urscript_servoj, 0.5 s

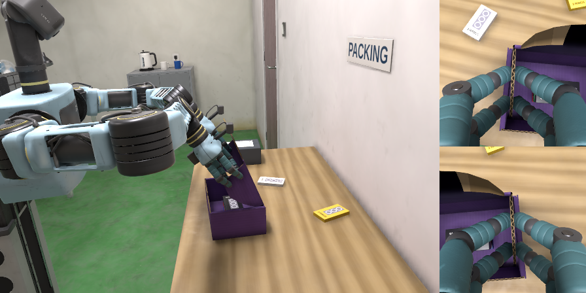R joints 98 39 -99 120 -121 85 5, 505 -114 176, 57 -9 -82, -18 -98 -2, 0, tips 19 -7 131, 19 7 131, -19 8 131, -19 -5 130. L joints 80 37 -80 115 -129 87 -15, 525 85 177, 57 -3 -82, -3 -100 2, 0, tips 19 7 131, 19 -7 130, -19 -8 131, -19 6 130. Torso joints 650. Base. Camera 322 -915 548, 18 93 -33, 97 -21 -7
servoj([1.7158, 0.6825, -1.7200, 2.0947, -2.1170, 1.4767, 0.0837]) # right
rq_move(255) # right
set_thumb([0.019, -0.007, 0.131]) # right
set_index([0.019, 0.007, 0.131]) # right
set_middle([-0.019, 0.008, 0.131]) # right
set_ring([-0.019, -0.005, 0.130]) # right
servoj([1.4020, 0.6464, -1.3939, 2.0105, -2.2432, 1.5207, -0.2668]) # left
rq_move(255) # left
set_thumb([0.019, 0.007, 0.131]) # left
set_index([0.019, -0.007, 0.130]) # left
set_middle([-0.019, -0.008, 0.131]) # left
set_ring([-0.019, 0.006, 0.130]) # left
set_torso([0.650])
set_base([0.000, 0.000, 0.0000])

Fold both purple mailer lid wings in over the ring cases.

servoj([1.6256, 0.6236, -2.0379, 2.3351, -2.8126, 1.6320, 0.4624]) # right
set_thumb([0.019, 0.008, 0.124]) # right
set_index([0.019, -0.013, 0.120]) # right
set_middle([-0.019, -0.014, 0.119]) # right
set_ring([-0.019, 0.014, 0.119]) # right
servoj([1.5155, 0.7133, -1.8608, 2.2938, -2.8331, 1.3923, 0.1718]) # left
set_thumb([0.019, -0.007, 0.123]) # left
set_index([0.019, 0.013, 0.119]) # left
set_middle([-0.019, 0.015, 0.118]) # left
set_ring([-0.019, -0.014, 0.119]) # left
set_base([0.000, 0.000, 0.0002])
